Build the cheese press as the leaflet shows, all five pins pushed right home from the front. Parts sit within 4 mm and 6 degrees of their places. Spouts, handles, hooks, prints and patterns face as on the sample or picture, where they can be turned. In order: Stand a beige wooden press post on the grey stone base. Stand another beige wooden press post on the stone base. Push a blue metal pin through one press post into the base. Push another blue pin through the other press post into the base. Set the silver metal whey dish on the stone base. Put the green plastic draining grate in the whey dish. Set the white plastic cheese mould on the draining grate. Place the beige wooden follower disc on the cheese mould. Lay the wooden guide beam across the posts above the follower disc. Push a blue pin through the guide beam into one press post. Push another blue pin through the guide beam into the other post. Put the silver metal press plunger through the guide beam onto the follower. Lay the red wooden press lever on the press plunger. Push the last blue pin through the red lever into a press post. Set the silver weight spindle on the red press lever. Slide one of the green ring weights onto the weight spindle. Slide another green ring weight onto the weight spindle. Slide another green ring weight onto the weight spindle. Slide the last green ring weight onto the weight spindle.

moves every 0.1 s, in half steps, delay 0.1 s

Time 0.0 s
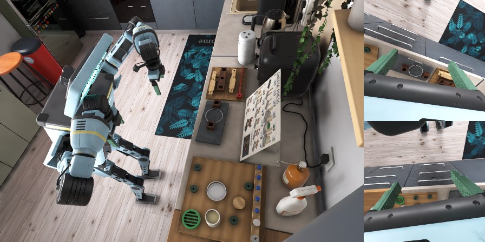C554 R395703385500600500509500600110e386664310 L440707454500600501509499600110e415667527

hold
B503502500
B511507499
B521515497
B532522496
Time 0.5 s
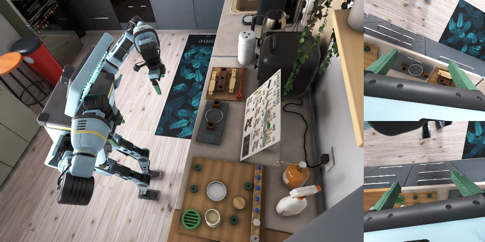C554 R396703386500600500509500600110e387664311 L442706455501600501510499600110e417667528

B540527495
B546530495
B548532494
B549533494
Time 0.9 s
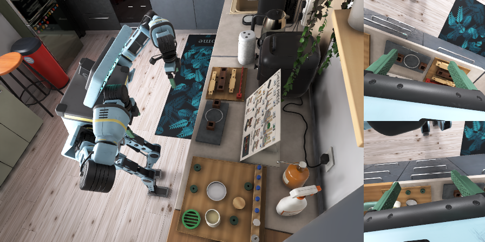C554 R413703394500600500511500599110e403664319 L459707463500600501511499599110e436667536

B547532494
B542529495
B535524496
B526517497
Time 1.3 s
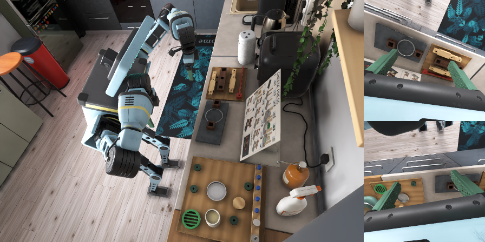C554 R437703406500600499513501599110e423664330 L485707474500600500513500599110e459667546

B516511498
hold
hold
hold
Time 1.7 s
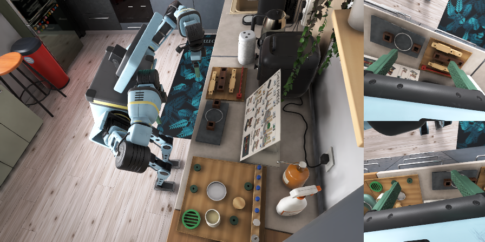C554 R443703409499600499513501599110e431664334 L491707476500600500513500599110e469667549

hold
hold
hold
hold
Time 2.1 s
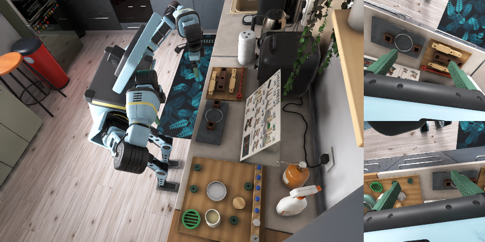C554 R442703408500600500513500599110e430664333 L490707476500600501513499599110e468667549

hold
E502500
E512501
E524503
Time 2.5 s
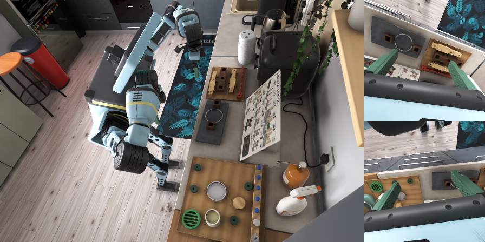C554 R442703408500600500513500599110e430664333 L490707476500600501513499599110e468667549

E528503
hold
hold
hold
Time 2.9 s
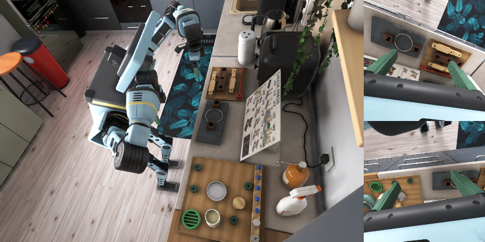C554 R442703408500600500513500599110e430664334 L490707476500600501513499599110e468667549

hold
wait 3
L503500506500506498460
L508500511497514496460
L511502518495524495460
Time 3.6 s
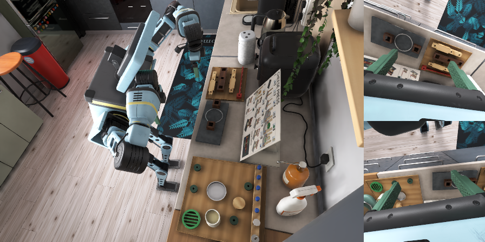C554 R442703408500600500513500599110e430664334 L490707476501600500515499599105e468667550

L514502526494532491460
L517504528494536491469
L516506526492536491500
L518512523492536491500
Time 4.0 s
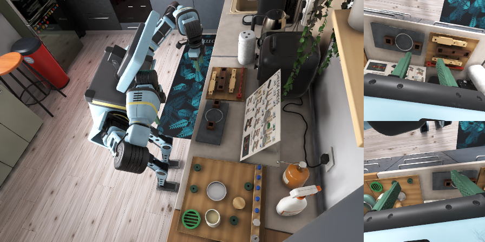C554 R442703408500600500513500599110e430664333 L493707481506600496536502593047e467671556

L516514524492536491500
L514518524492534491500
L514520524492534491500e484524535
L514524522493536493500
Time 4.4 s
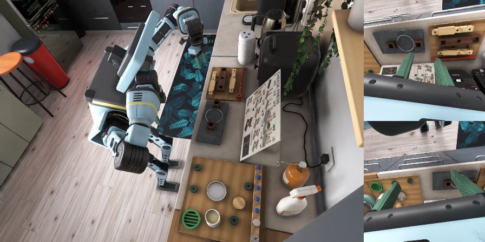C554 R442703408500600500513500599110e430664333 L497710486510599488560504580045e465678563

L514526522493536493500
L514532522491534493500
L514532522491534493500
L512538522491536493500
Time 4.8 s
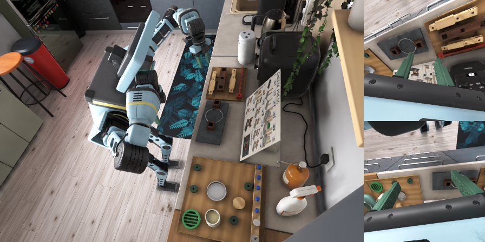C554 R442703408500600500513500599110e430664333 L499715490511597480577504564045e462684571

L512540520491536493500
L512544520491536495500
L512546520491536495500
L512550520491536495500
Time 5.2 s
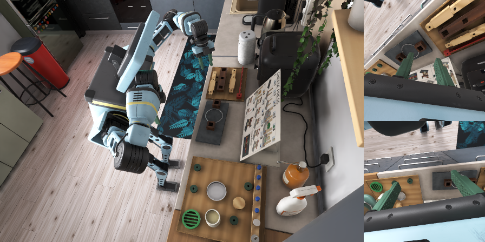C554 R442703408500600500513500599110e430664333 L503724495507595470593505537045e459693577

L512554520491536495500
L509558519489534496500e486526514
L509562519489534496500
L509562519491536497500
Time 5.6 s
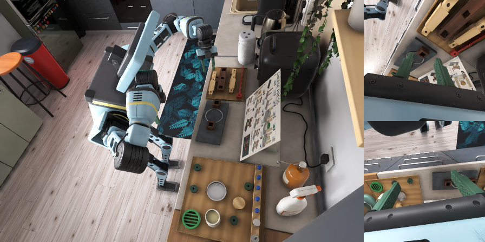C554 R442703408500600500513500599110e430664333 L505736500501592461599504511045e456700580

L509566519491536497500
L509570519489536498500
L507570519489534498500
L505558515492528499500
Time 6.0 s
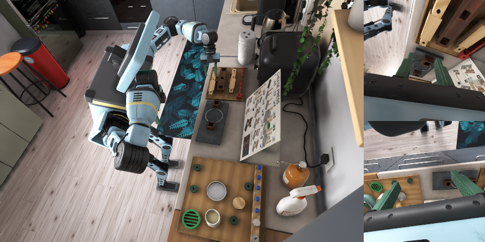C554 R442703408500600500513500599110e430664333 L507750504491589456599502485045e455706582

L504540510494520499500
L503520504498510498500
hold
L500500500
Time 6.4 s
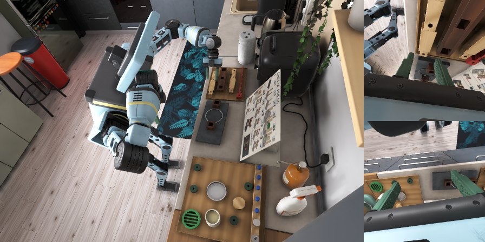C554 R442703408500600500513500599110e430664334 L508760506485587453595500469045e455710581

hold
L500502500
L500516502502498500500
L498532502504496499500e496500503
L497542505504494499500
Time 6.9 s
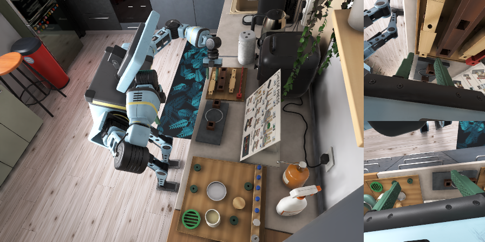C554 R442703408500600500513500599110e430664334 L508761506485587454595500470045e455711581

L499544504504494497500
L499540504504496499500
L498528502502498500500
L500522500
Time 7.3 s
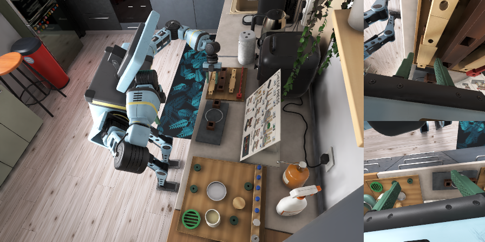C554 R442703408500600500513500599110e430664334 L508770507488589456596500474045e455712581

L500522500
L500520500
L500518500
L500512500
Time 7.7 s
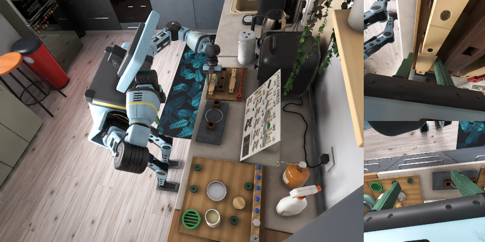C554 R442703408500600500513500599110e430664333 L508775507488589456597500474045e455714581

hold
hold
L500500500500500500460
L500500500500500500460
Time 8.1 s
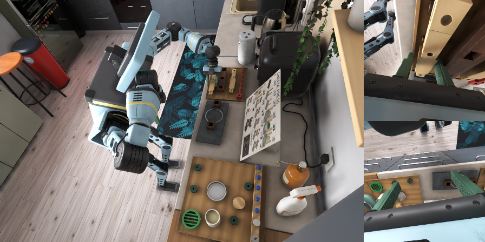C554 R442703408500600500513500599110e430664333 L507776507488589456597500474045e455714581

L500500500500500500460
hold
hold
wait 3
R506500497502506502460 L500484500
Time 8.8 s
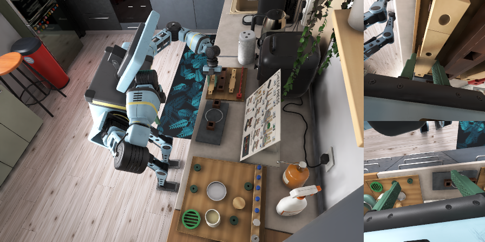C554 R442703408500600500513500599110e430664333 L507776507488589456597500474033e455714581

R513500492505516505460 L500464500
R522500486508526509460 L501434496502502498500
R528502485508532511460 L498416490503504493500e502468500
R532502483508534511462 L498422476508512487500
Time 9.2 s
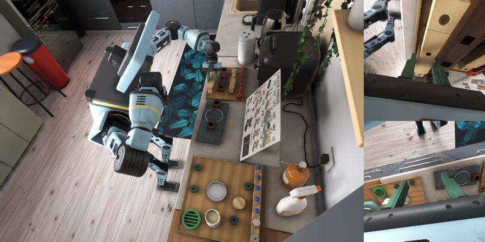C554 R445703406495600504527497596064e430666332 L508766506489589457596499473033e455712582

R532500483510534509500 L494446466513518480500
R534500482510536511500e489514484 L495470458514522475500
R534500482510536511500e489512486 L497484456514524473500
R534502484510534511500e492514487 L497492456514524473500
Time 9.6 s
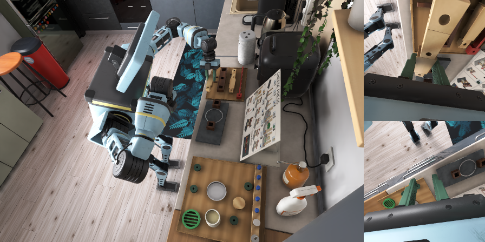C554 R452703403489599513551494586034e428670328 L507756499498594466591487460033e457707579

R535506482510534511500 L495492456514522473500
R535506480510534509500 L495492458514522475500
R539506479510536509500 L497488458514524473500
R541512479512536508500 L497490456514524473500
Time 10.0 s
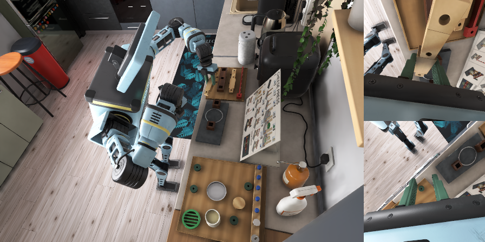C554 R460704399487596523572493569034e427674325 L506754490512596475578476443033e463704574

R543516479512534508500 L497490456514522473500e527480467
R547516476511534506500 L495490456514522475500
R548518474513534506500 L497488456514522475500
R550524471513536506500 L495490456514522473500
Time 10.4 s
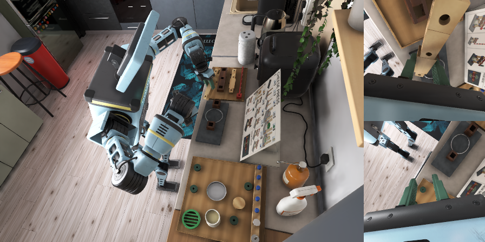C554 R470707394489593535588493547034e425678322 L505752480527595482561469428033e469701567

R552524471513536504500 L497488456514522473500
R556528470513536504500e490516489 L497488456514524473500
R557530468512536502500 L496488454514524473500e526480451
R561534465512536502500 L496488454514522473500
